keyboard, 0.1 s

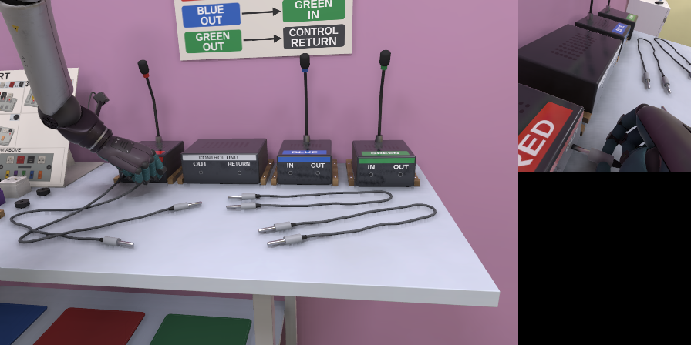R -266 309 886, 7 91 40, 98 0 -17, 2, tips 17 34 106, 18 57 108, 6 46 62, -10 43 55, -22 42 50. Base. Camera 328, -2 32 95, 100 5 0

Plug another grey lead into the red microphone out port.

> x2
